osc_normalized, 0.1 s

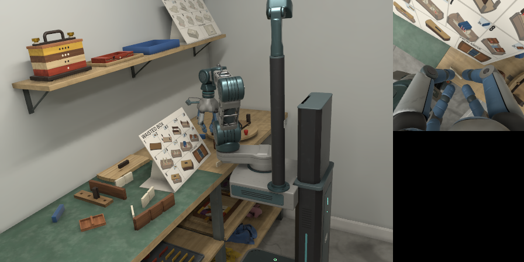R 361 -31 201, 7 4 -100, -17 -98 -5, 28, tips 0 -23 158, 23 0 157, 0 24 157, -24 0 157. Base. Camera -485 1410 817, 50 -79 -35, -86 -51 -9

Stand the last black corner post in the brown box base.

[0.014, 0.170, 0.001, -0.001, -0.011, 0.108, 0.66, 0.000, 0.000, 0.000, 0.000, 0.000, 0.000, 0.000, 0.000, 0.000, 0.000, 0.000, 0.000, 0.000, 0.000, 0.000]
